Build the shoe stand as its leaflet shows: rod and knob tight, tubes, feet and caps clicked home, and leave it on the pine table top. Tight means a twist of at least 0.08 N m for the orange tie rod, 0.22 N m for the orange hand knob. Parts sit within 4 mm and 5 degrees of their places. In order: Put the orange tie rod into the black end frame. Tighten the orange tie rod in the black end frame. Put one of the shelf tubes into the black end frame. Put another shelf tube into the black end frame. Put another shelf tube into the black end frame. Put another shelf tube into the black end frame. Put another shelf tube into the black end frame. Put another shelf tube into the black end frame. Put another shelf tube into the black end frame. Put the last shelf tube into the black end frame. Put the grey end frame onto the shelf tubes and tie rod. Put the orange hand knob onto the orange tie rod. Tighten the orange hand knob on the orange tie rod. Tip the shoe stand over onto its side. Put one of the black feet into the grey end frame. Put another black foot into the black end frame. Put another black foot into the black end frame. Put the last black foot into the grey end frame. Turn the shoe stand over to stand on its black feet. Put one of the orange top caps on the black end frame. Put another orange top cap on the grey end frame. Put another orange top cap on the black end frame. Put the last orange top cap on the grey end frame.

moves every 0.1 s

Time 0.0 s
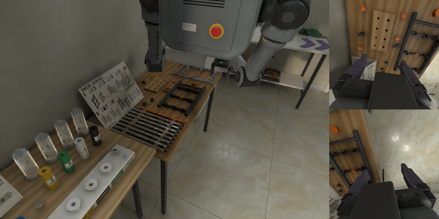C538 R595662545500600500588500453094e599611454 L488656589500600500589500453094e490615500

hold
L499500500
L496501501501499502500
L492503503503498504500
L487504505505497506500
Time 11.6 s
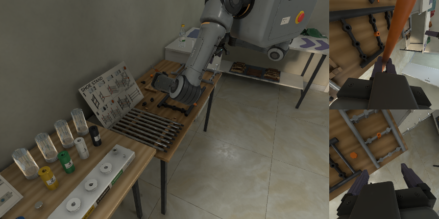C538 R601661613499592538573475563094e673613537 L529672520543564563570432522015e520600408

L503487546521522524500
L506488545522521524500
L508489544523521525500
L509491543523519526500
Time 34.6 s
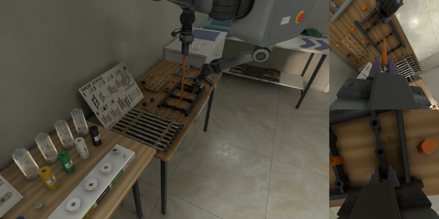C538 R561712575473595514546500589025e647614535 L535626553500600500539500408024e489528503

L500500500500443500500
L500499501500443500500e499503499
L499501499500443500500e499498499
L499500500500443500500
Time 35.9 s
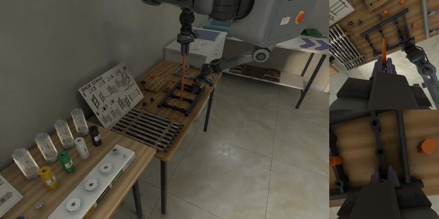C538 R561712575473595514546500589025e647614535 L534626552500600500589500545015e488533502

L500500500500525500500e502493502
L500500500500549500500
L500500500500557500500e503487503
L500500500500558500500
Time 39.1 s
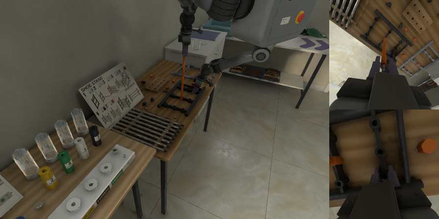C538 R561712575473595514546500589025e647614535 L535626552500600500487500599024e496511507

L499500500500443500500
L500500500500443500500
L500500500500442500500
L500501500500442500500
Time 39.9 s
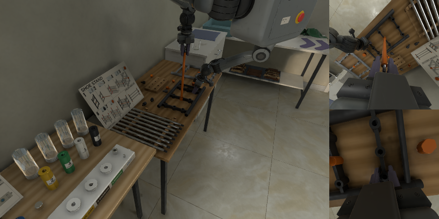C538 R561712575473595514546500589025e647614535 L535626553500600501402500479024e490524504

L500500500500443500500
L500500500500443500500e499510499
L500500500500443500500
L500500500500443500500e501498501
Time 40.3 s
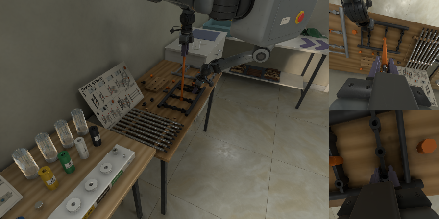C538 R561712575473595514546500589025e647614535 L535626553500600500463500407024e489530503

L499501500500442500500
L499500501500443500500e502501501
L500500499500443500500e500499500
L500499499500443500500
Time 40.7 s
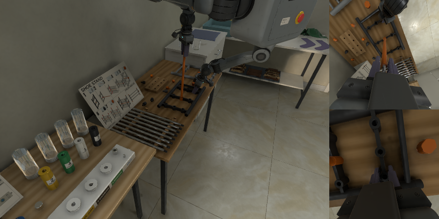C538 R561712575473595514546500589025e647614535 L534626553499600500548500412024e489529503

L500500500500443500500e501498501
L500501500500442500500
L500499501500442500500e500501500
L500501499500443499500e501496500
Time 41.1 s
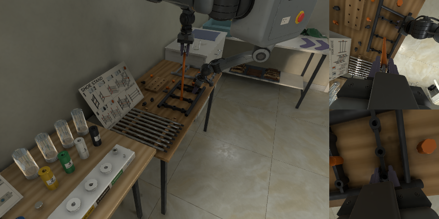C538 R561712575473595514546500589025e647614535 L534627553500600500598500481024e489530503

L500500500500443500500
L500500499500447500485
L500500500500466500500
L500500500500486500500
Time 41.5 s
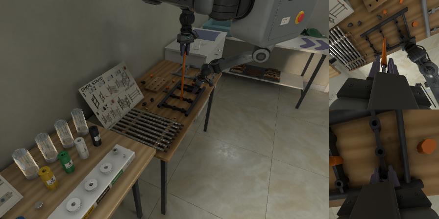C538 R561712575473595514546500589025e647614535 L534627552500600500590500543024e488532502

hold
L500500500
hold
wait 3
L500500500500524500500e502492502
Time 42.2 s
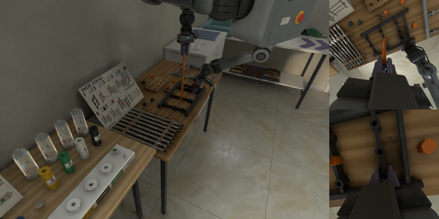C538 R561712575473595514546500589025e647614535 L534627552500600500590500544015e488532502

L500500500500549500500
L500500500500557500500
L500500500500558500500e502487502
L500500500501558500500
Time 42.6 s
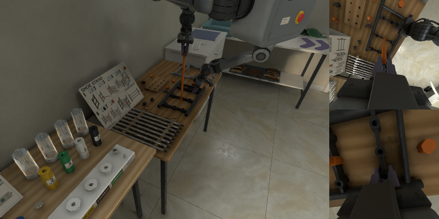C538 R561712575473595514546500589025e647614535 L534627552500600500594500465015e490527503

L500500501501558500500e504485503
L500500501500558500500
L500500500501557501500
L500500500501557500500e506486503
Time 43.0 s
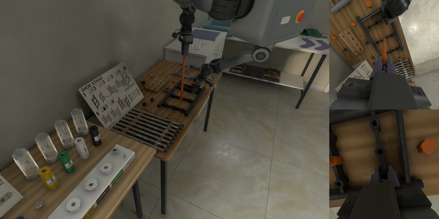C538 R561712575473595514547500588025e646613535 L534627553500600500533500406015e491521505

L500500500500558500500
L500500500501558501500
L500500501501558501500
L500500501501558501500e509483504
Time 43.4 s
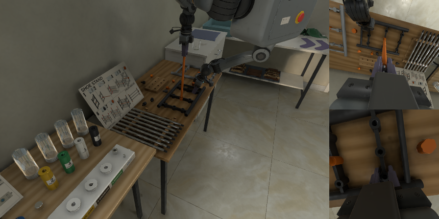C538 R561712575473595514547500588025e647614535 L534627552500600500457500410015e494515506

L500500501501558500500
L500500501501558500500e503495501
L501500500501558500500
L501500500501557500500e499500499
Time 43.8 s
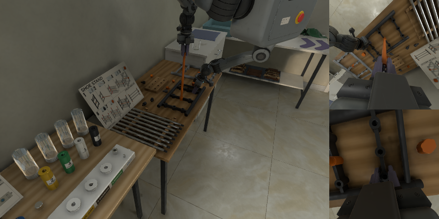C538 R561712575473595514547500588025e647614535 L534627552500600500401500487015e497511507

L501500501501557500500
L500500501501558500500e498501499
L500500500501558500500e498502499
L500500500501558499500e499501499
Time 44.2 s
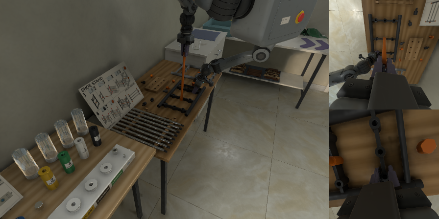C538 R561712575473595514547500589025e647614535 L535627552500600500420500560015e497511507

L501500500500558500500e500500500
L501500500500558500500e500500500
L500500500500558500510
L500500500500558500509
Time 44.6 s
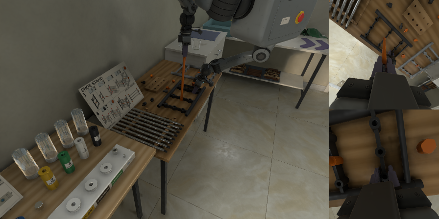C538 R561712575473595514546500589025e647614535 L534627552500600500507500600015e498510508

L500500500500554500500
L499500500500532500500
L499500500500505500500
L500500500500475500500
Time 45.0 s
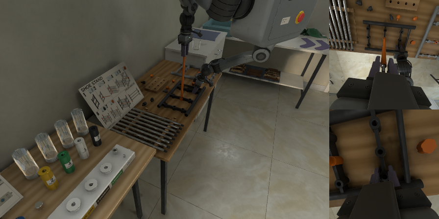C538 R561712575473595514546500589025e647614535 L535627553500600500552500585024e500507509

L500500500500453500500
L500500500500444500500
L500500500500443500500
L500500500500443500500e492512496
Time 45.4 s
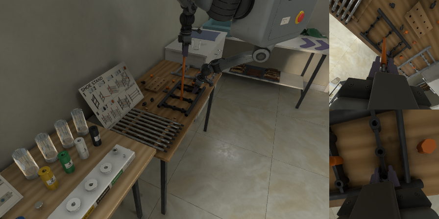C538 R561712575473595514546500589025e647614535 L535627553500600500476500597024e495513507

L500500500500443500500
L500500500500442500500
L500500500500442500500
L500500500500443500500
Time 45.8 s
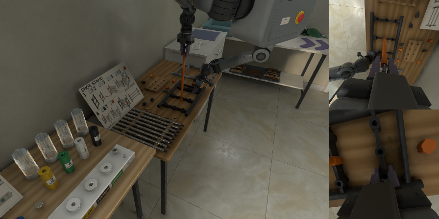C538 R561712575473595514546500589025e647614535 L535627553500600501410500544024e492519505

L499500501500443500500e496512498
L500501500500443499500
L500500500500443500500
L500500499500443500500e496511497
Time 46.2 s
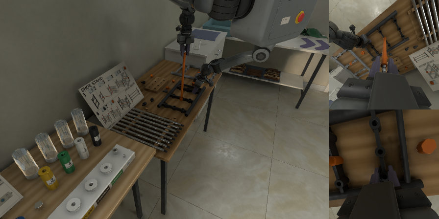C538 R561712575473595514546500589025e647614535 L534627553500600501409500459024e490525503

L500500501500443500500
L500500500500443500500
L500500500500442500500e499508499
L500500500500442500500e501499501
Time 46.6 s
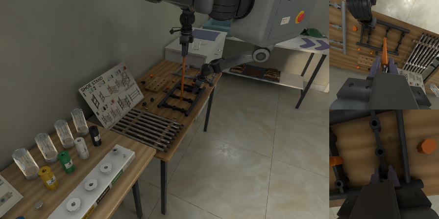C538 R561712575473595514546500589025e647614535 L535627553500600501474501404024e489530503

L500500500500443499500
L500500500500443499500e501499500
L499501500499443500500e501495502
L500500500499443500500e502498502
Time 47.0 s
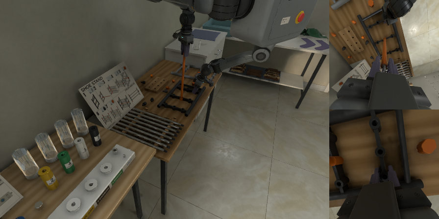C538 R561712575473595514546500589025e647614535 L534627553500600500557500418024e489529503

L500500499500442500500e500499500
L500500500500443500500
L500500500500443500500e500500500
L500500500500442500500e500499500
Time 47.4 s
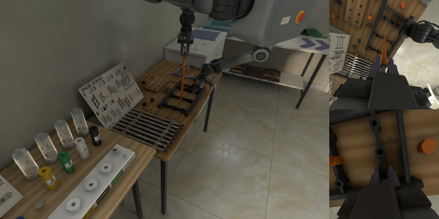C538 R561712575473595514546500589025e647614535 L535627552500600500600500492024e489530503

L500499501500446500485
L500500499500466499500e497505497
L500500500500487500500
L499500500500496500500
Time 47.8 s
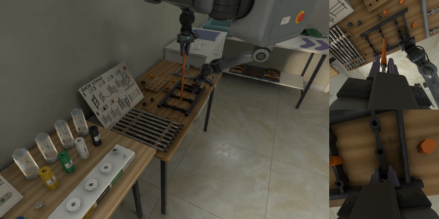C538 R561712575472595514546500589025e647614535 L534627553500600500590500544021e489531502

hold
hold
L501500500500501500500
hold
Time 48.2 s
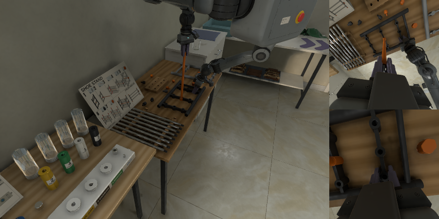C538 R561712575473595514546500589025e647614535 L534627552500600500589500545015e489531502

L500500500
hold
hold
L500500500500523500500
L500500500500547500500
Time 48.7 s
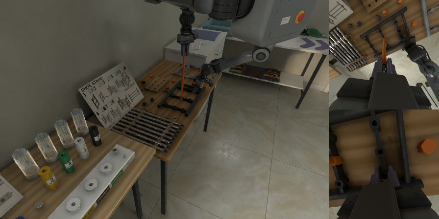C538 R561712575473595514546500589025e647614535 L534627552500600500595500531015e489530503

L500500500500555500500e503488503
L500500500500555500500
L500500500500555500500e505486504
L500500501500555500500
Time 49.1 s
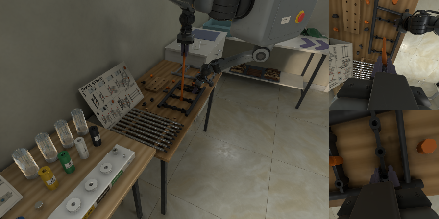C538 R561712575473595514546500589025e647614535 L535627552500600500586500449015e490525504

L500500501500555500500
L500500500500555500500e505486503
L500500500500555500500
L500500500500555500500
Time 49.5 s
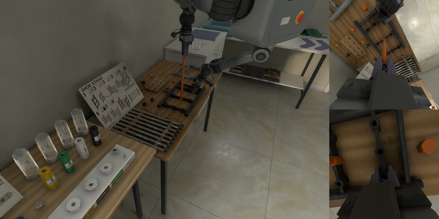C538 R561712575473595514547500588025e647614535 L534627553500600500520500402015e492519505

L500500501500555500500e507486504
L500500501500556500500
L500500501501556500500e508486504
L500500500501555500500
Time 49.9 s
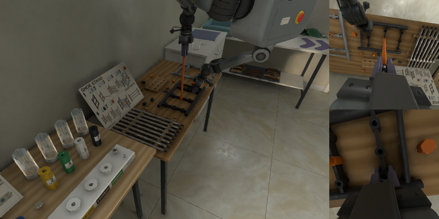C538 R561712575473595515547500588025e647614535 L534627553500600500439500421015e496513507

L501500501500555500500e504493502
L501500501500555500500
L501500500501555500500e500501500
L501501500501555500500
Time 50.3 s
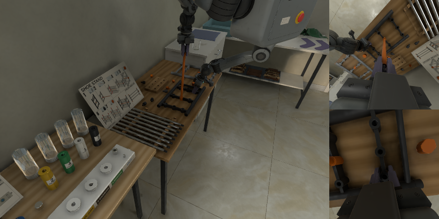C538 R561712575472595514547500588025e647614535 L535627553500600499400500493015e497511508

L500501500501555499500e497502498
L501500501500555499500
L501500500500555500500e499502500
L501500500500556500500
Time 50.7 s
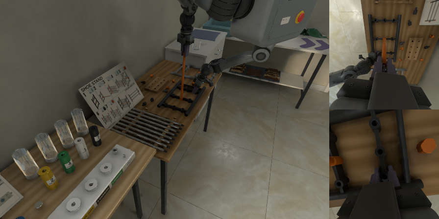C538 R561712575473595514547500588025e647614535 L535627553500600500428500569016e497511508

L500500499500556499500e499501499
L499500499500552499500
L499500499500533500500
hold
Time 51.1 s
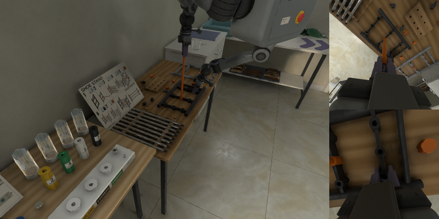C538 R561712575473595515547500588025e647614535 L535627552500600500489500599015e498510508

hold
hold
L500500500500502500515
hold
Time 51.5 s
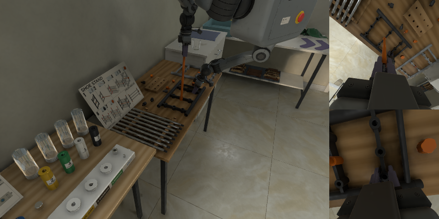C538 R561712575473595514547500588025e647614535 L535627552500600500492500600015e498510508

hold
L500500500500501500500
hold
hold
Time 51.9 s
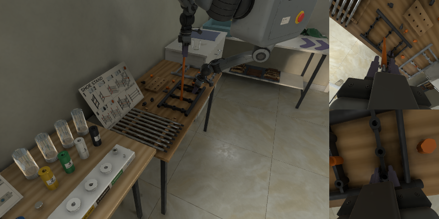C538 R561712575473595514547500588025e647614535 L535627552500600500493500600030e498510508

hold
hold
R500500500500500500515
hold
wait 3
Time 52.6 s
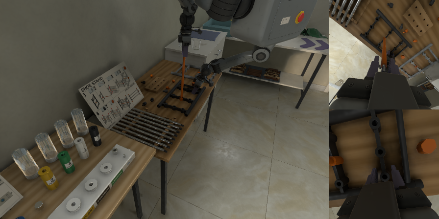C538 R561712575473595514547500588040e647614535 L535627552500600500493500600030e498510508

hold
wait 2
R503488498 L500489500
R507477497 L500477500500500500494
R509472497 L501469500
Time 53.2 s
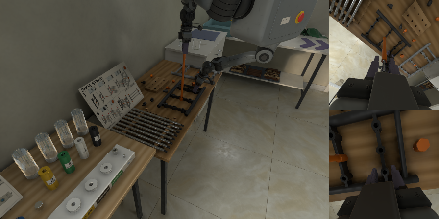C538 R562707574473595514547500588040e651615533 L535622552500600500493500600030e498507506

R509472499 L500466500500499500500
R508476512501501499500 L498470498499494500500
R509482529502502498500 L496478496499487499500
R510484547504503498500 L493489492498475498500
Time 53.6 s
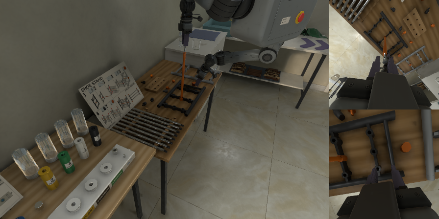C538 R567695583475595517548497587040e657615533 L533609551501600500478501598024e496500501

R513484558505504497500 L489498487497464497500
R514482562506505496500 L488507485496457497500
R513481562507505496500 L487513484495454497500
R514482561506504497500 L488516483495453498500
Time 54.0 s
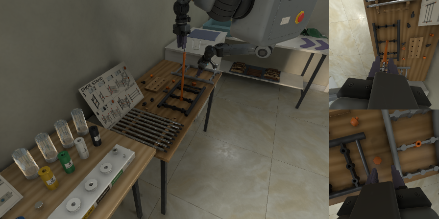C538 R573687610481594528554486583040e655611544 L528612544508600496422508563024e487506494

R514483558505503497500 L488518482494453498500e484519485
R510487545504503498500 L488520482493453498500
R506492531503502499500 L488522482492453499500
R504497515 L489523482491454499500
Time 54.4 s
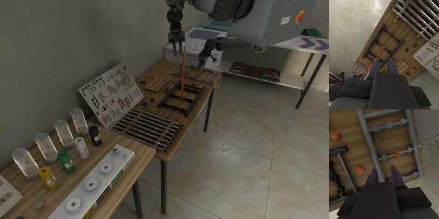C538 R577683627485593533556481580040e652607554 L523620537513599493401513504024e480515487

L490524482491454500500
L490526481490454500500e490521485
L490527481490455500500
L490527481489455501500
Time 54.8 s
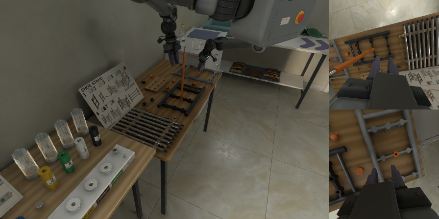C538 R578682628485593533556481580040e652607554 L518633528521597489429507430024e475526480

L491528481488455501500
L491529481487456501500
L491530481486456502500e497520489
L491530482486456503500
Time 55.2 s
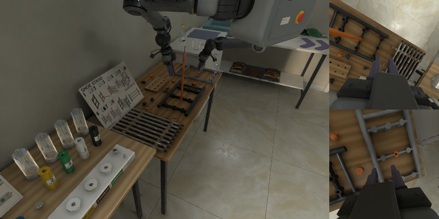C538 R578682628485593533556481580040e652607554 L514646520527595485489488401024e473536474

L490530483485456503500
L490529484485457503500
L490529484484457504500
L489528485483457505500
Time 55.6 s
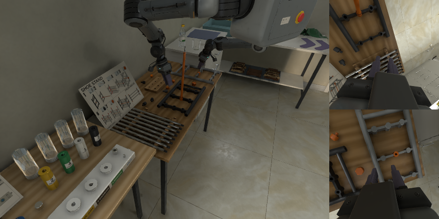C538 R578682628485593533556481580040e652606554 L509659512532593482553467422024e473546469

L489527486483457505500e502518495
L488526487483457505500e503518496
L487526487482457506500e504519497
L488527488481458506500
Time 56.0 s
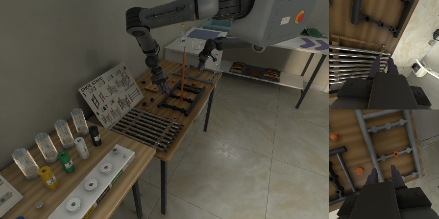C538 R578682628485593533556481580040e652606554 L504671507537591480590459482024e474555467

L489527489481458506500
L488527488481458507500
L488528488480458507500
L490529488480459507500
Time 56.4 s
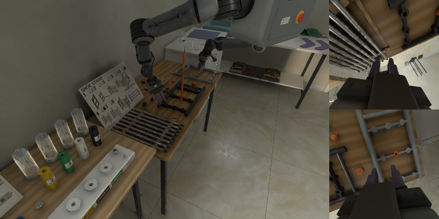C538 R578682628485593533556481580040e652607554 L499684502542588478582474550024e478566467

L492531489480461508500
L495534488482466507500
L499534489485472506500e519525511
L502526492491483504500e514517509
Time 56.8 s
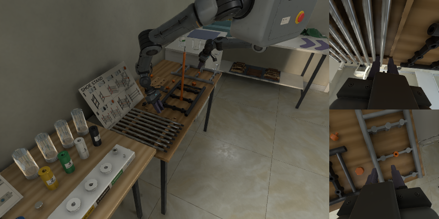C538 R578682628485593533556481580040e652606554 L497698496544587476550498587024e485578471

L503516496497493502500
L502507498499498501500
hold
L500500500
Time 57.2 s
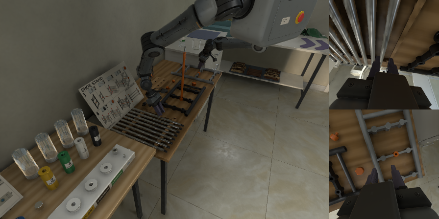C538 R578682628485593533556481580040e652607554 L498701496544587476547501588024e488580472

hold
hold
L503508495
L506517491501500499500
L509519491
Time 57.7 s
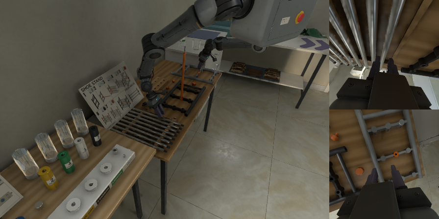C538 R578682628485593533556481580040e652607554 L499705493544586477547500588024e490583472

L508516494
L506512497
L504508498500500500476
L502505499
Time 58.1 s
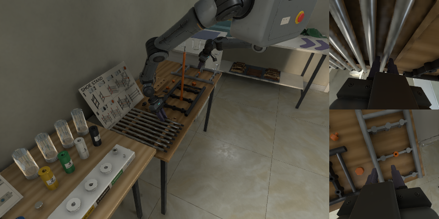C538 R578682628485593533556481580040e652607554 L502710492545586477547499588024e493587473

hold
hold
L500500500
hold
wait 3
